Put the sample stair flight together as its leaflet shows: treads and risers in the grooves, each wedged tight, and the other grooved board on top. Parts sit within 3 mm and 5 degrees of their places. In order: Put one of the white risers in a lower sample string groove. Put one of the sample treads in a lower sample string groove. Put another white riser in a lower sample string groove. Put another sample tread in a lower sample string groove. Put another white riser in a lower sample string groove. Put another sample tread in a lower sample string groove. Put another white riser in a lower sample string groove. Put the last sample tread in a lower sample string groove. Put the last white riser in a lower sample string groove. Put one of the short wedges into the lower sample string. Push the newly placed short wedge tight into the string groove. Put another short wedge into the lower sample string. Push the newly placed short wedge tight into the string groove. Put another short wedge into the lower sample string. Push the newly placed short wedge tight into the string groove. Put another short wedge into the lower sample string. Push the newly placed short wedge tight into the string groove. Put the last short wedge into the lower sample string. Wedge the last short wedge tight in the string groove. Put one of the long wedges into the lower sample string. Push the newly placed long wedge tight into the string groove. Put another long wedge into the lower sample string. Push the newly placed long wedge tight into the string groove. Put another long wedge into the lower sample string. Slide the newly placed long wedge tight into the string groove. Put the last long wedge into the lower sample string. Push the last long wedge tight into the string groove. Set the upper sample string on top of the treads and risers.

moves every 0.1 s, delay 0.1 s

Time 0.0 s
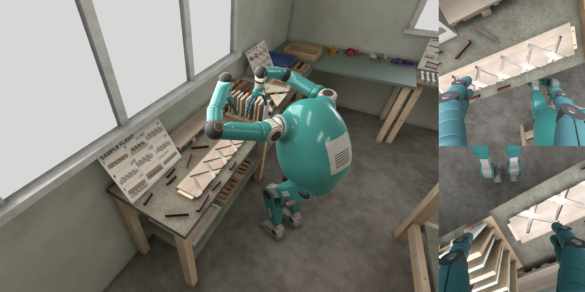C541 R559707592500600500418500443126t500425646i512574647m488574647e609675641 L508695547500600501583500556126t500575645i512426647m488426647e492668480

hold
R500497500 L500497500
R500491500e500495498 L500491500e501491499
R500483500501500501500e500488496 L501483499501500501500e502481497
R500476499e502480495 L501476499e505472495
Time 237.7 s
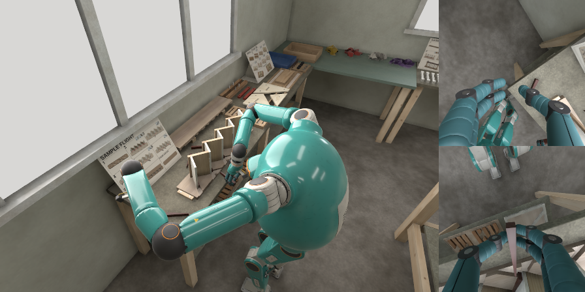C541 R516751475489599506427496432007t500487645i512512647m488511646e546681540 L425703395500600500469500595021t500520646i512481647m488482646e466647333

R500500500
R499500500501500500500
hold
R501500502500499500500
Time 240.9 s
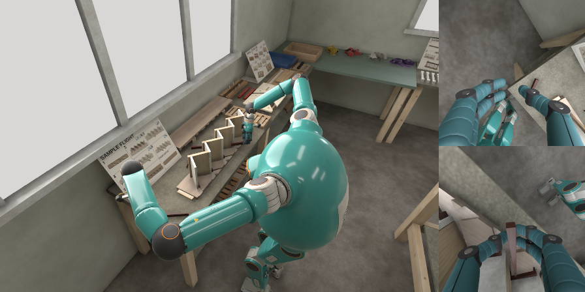C541 R540749555491599489527492404007t500487645i512512647m488511646e607648559 L425703395500600500469500595021t500520646i512481647m488482646e466647333

hold
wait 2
R492501501500500499500
R483503501
R479505501501500499500
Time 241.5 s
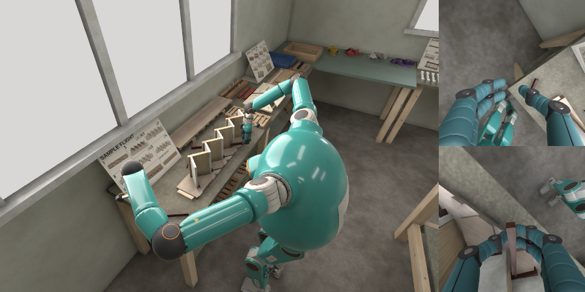C541 R537749555491599489528492404007t500487645i512512647m488511646e605649559 L425703395499600500469500595021t500520646i512481647m488482646e466647333

R481506501e478505502
R488507501500500499500e484504501
R495509501
R500511500
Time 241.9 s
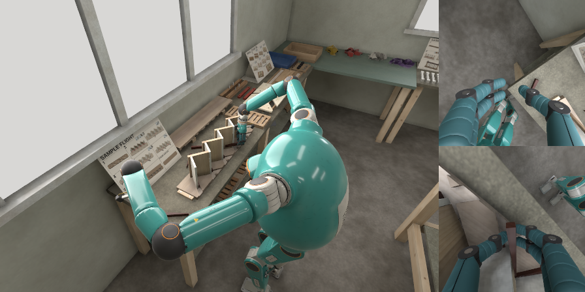C541 R530753556493599490527492404007t500487645i512512647m488511646e596653560 L425703395499600500469500595021t500520646i512481647m488482646e466647333

R500510500
hold
R500502500
hold
hold
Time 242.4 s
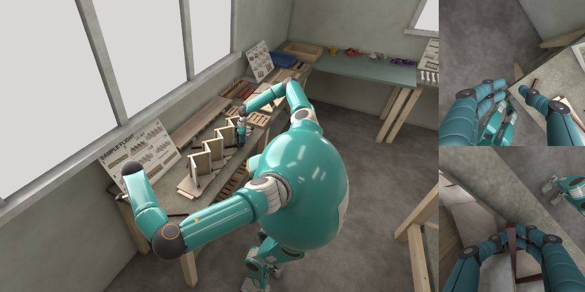C541 R530755556493599489527492404007t500487645i512512647m488511646e596654560 L425703395500600500469500595021t500520646i512481647m488482646e466647333

Rt500512495i500489495m500491496
Rt500501500i500499500m500499500
Rt500499500i500501500m500501500
Rt500498500i500503500m500503500
Rt500497499i500504499m500504500
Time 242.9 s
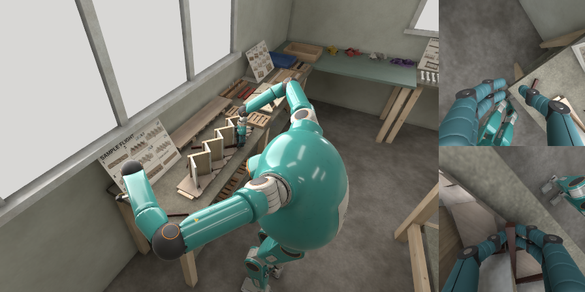C541 R530755556493599490527492404011t500484645i512513647m488512645e596654560 L425703395500600500469500595021t500520646i512481647m488482646e466647333

Ri500503500
Rm500504501
Rm500505502
Rt500499500m500505502
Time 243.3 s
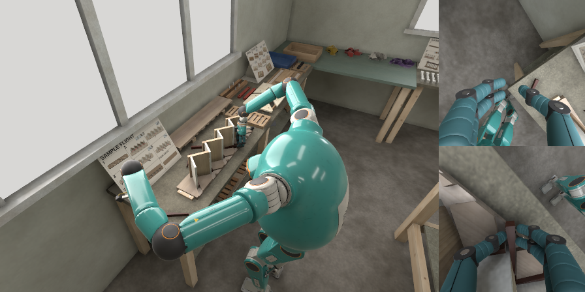C541 R530755556493599490527492404015t500483644i512516647m488513645e596654560 L425703395500600500469500595021t500520646i512481647m488482646e466647333

Rm500506502
hold
Rm500506502
R503498501501500500500
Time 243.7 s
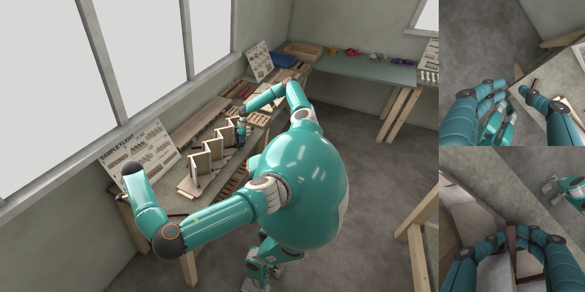C541 R530755556493599490527492404016t500482644i512516647m488515645e596654560 L425703395499600500469500595021t500520646i512481647m488482646e466647333

R508491502503500500500m500506503
R513488505506500501500t500500501i500502500m500502501
R517491510509500502500m500499500
R519496513510500502500t500499501m500498499
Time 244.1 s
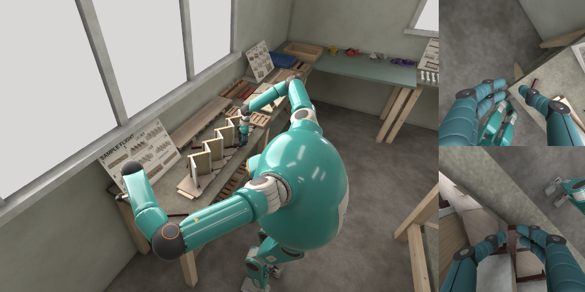C541 R536752559491600498528501404019t500482645i512517647m488520647e602650560 L425703395499600500469500595021t500520646i512481647m488482646e466647333

R520500515511499502500
R516505512511499502500
R507510505508500502500
R498509500504500501500
